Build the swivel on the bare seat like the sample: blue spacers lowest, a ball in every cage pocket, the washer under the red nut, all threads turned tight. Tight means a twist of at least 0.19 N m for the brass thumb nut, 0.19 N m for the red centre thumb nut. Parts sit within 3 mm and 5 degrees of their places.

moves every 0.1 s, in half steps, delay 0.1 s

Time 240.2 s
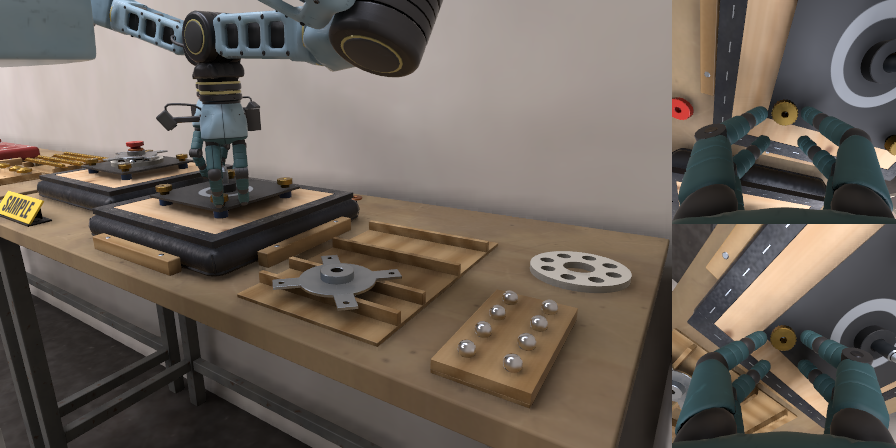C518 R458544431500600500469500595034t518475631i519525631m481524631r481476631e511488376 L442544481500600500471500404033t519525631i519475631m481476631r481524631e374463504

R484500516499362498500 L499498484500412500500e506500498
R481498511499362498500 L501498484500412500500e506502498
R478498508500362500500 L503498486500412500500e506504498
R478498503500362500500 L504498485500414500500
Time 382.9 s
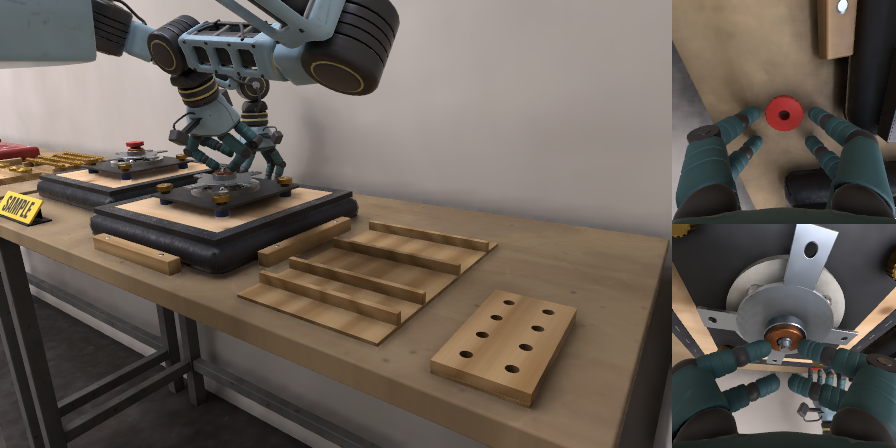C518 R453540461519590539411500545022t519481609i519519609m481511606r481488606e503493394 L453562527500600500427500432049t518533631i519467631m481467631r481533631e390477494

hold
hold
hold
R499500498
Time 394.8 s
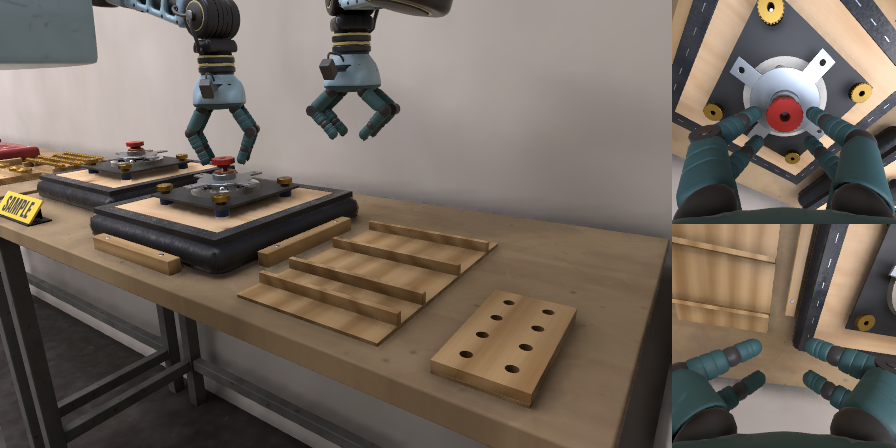C518 R505528448500600500411500545038t519473612i519527611m481527611r481473611e516477372 L450534460500600499401500490045t519531631i519469631m481469631r481531631e387456499

L479498488500360500500e496492501
L483500483500360500500e503496498
L486498480501362502500e505498497
Re499496503 L492498478500362500500e509502496
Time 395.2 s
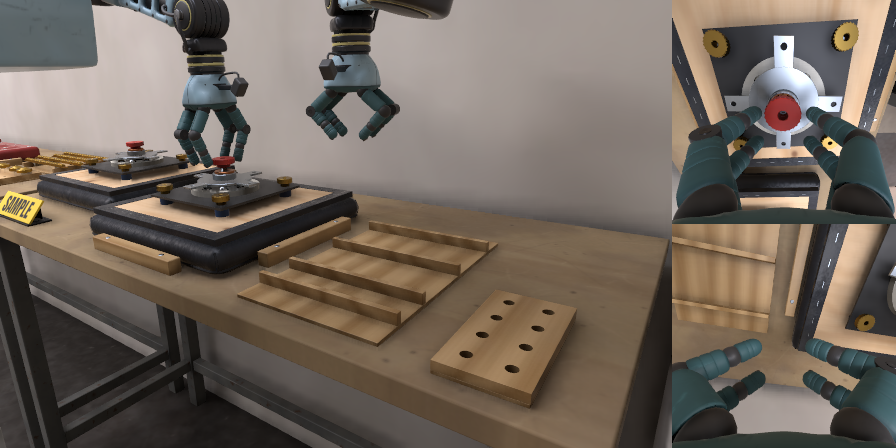C518 R505528448500600500411500545038t519473612i519527611m481527611r481473611e516477372 L446534458500600500445500417045t519531631i519469631m481469631r481531631e386455499

L496500476500362500500
L501498477500360500500
L504500478500360500500
L509500482500360500500
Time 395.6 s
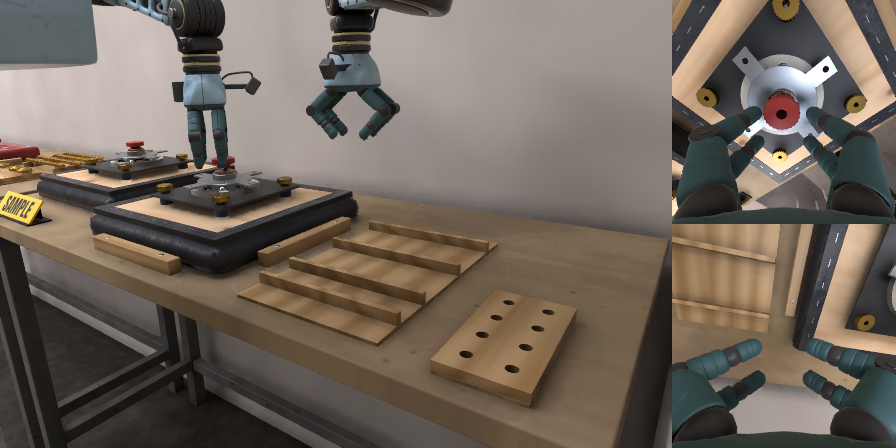C518 R505528448500600500411500545038t519473612i519527611m481527611r481473611e516477372 L446534454500600500528500404045t519531631i519469631m481469631r481531631e388455498

L514500485500362500500
L516500489500362500500
L519498492500362500500e516504491
L518498497502360499500e516502491
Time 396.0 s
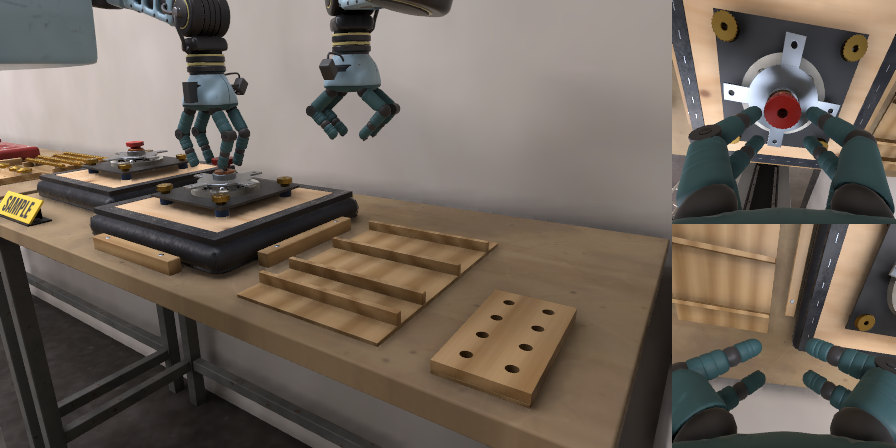C518 R505528448500600500411500545038t519473612i519527611m481527611r481473611e516477372 L448534451499600500592500461045t519531631i519469631m481469631r481531631e391457497

L518500502502360499500e513502494
L517500507502362499500e509506496
L517498510500362500500e506506498
L513498515499362498500e502504499
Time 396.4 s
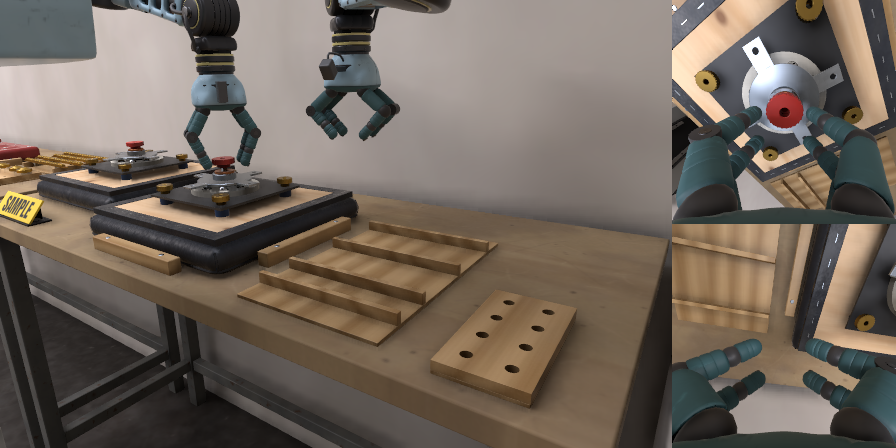C518 R505528448500600500411500545038t519473612i519527611m481527611r481473611e516476372 L452534452500600500589500546045t519531631i519469631m481469631r481531631e393458495

L510498518501362497500e498504501
L505498521502362499500e494504502
L500500522500360500500e492504506
L495500521500360500500e490502507
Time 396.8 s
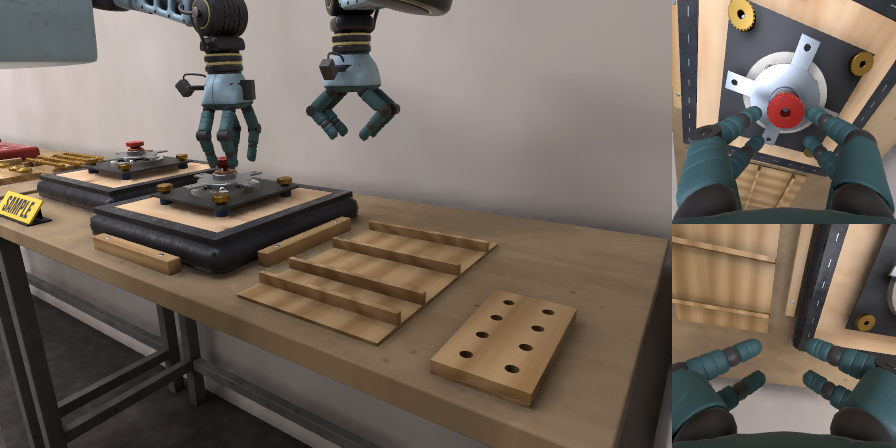C518 R505528448500600500411500545038t519473612i519527611m481527611r481473611e516476372 L455534455500600500510500599045t519531631i519469631m481469631r481531631e393458496

L492500520500366500500e486498507
L492498513500406500500
L495498506500452500500
hold
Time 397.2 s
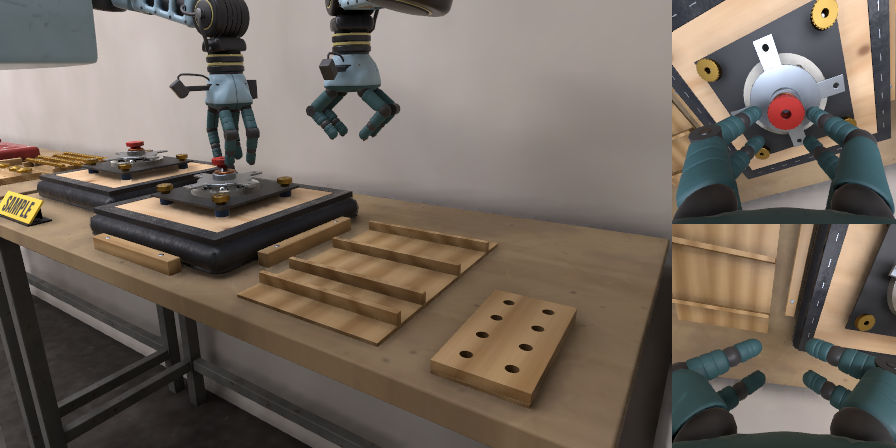C518 R505528448500600500411500545038t519473612i519527611m481527611r481473611e516476372 L454534459500600500442500581045t519531631i519469631m481469631r481531631e391458497

hold
hold
L497500499499516498500t500495500i500505500m500505500r500495500
L498502497499538498500t500488500i500512500m500512500r500488500
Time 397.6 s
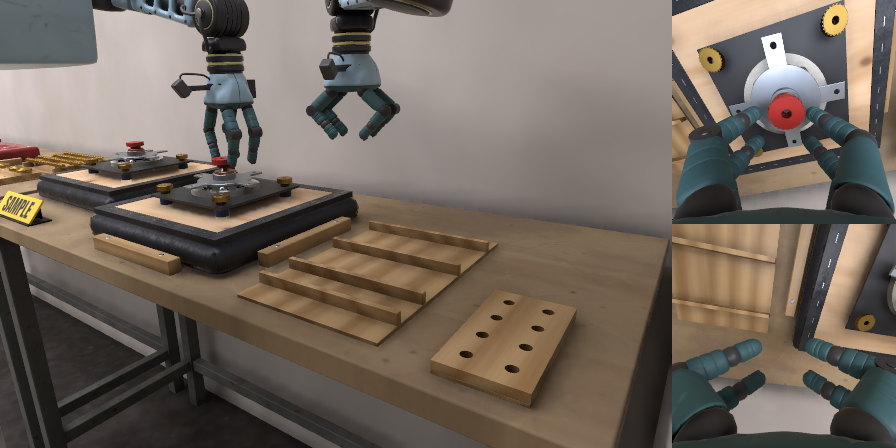C518 R505528448500600500411500545038t519473612i519527611m481527611r481473611e516476372 L454534459500600500439500579045t519531631i519469631m481469631r481531631e391458497

L499502491500574500500t500488500i500512500m500512500r500488500
L501502484500606500500t500499499i500502499m500502499r500498499
L502502479500628500500t500493497i500513495m500510496r500490496
L498502477500634500500t500485494i500526489m500520491r500480491
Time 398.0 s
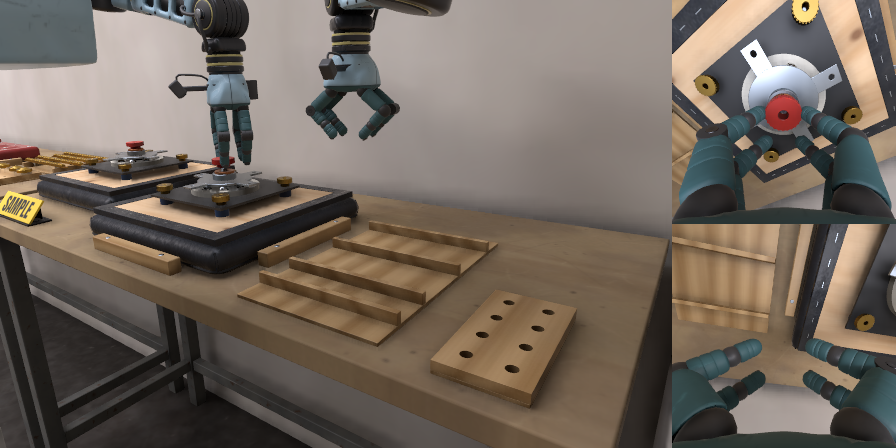C518 R505528448500600500411500545038t519473612i519527611m481527611r481473611e516476372 L454534458500600500475500597034t519524632i519474632m481479631r481521631e392458496

L492500478502636499500t500480492i500531486m500526488r500474488
L488500479502636499500i500529488m500519491r500481491
L485500481500636500500t500477492i500533486m500513494r500488494
L481500484500636500500
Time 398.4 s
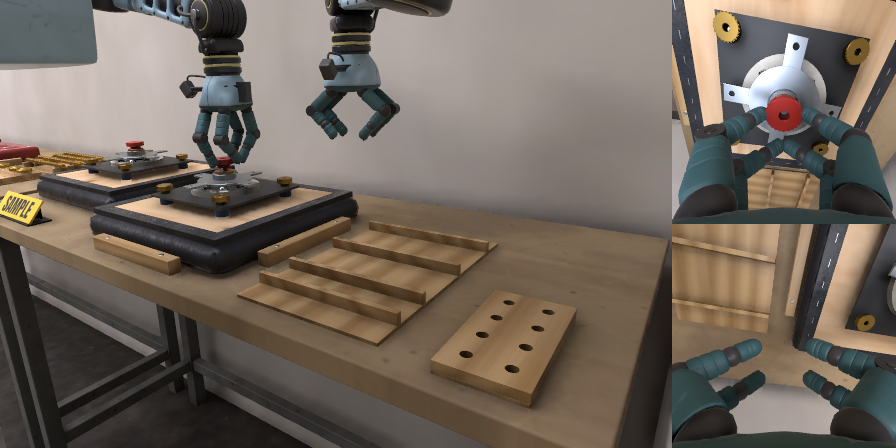C518 R505528448500600500411500545038t519473612i519527611m481527611r481473611e516477372 L454534454500600501557500582031t519524630i519476630m481494624r481506624e393459495

L478500489500636500500e492492506
Re501496504 L477500492500636500500e490488507
L476500497500636500500
L477500502500636500500
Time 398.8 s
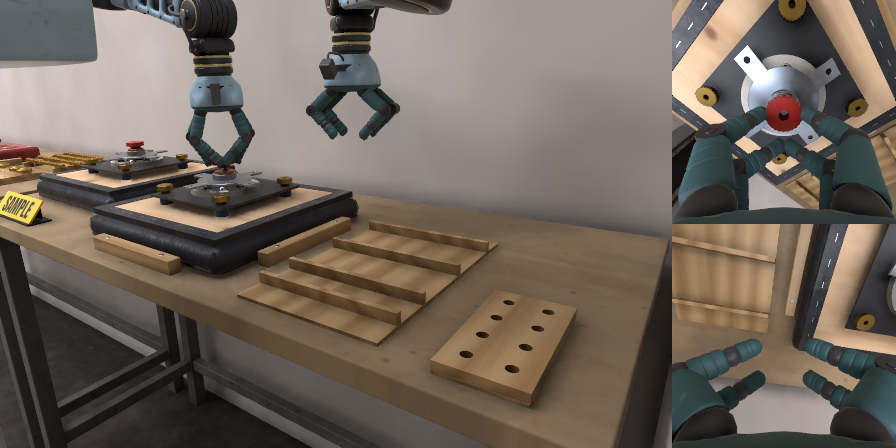C518 R505528448500600500411500545038t519473612i519527611m481527611r481473611e516476372 L451534452500600501599500511031t519523630i519476631m481495625r481506625e392457496

L477500506500636500500
L478500510500636500500
L480500514500636500500
L484500516500636500500
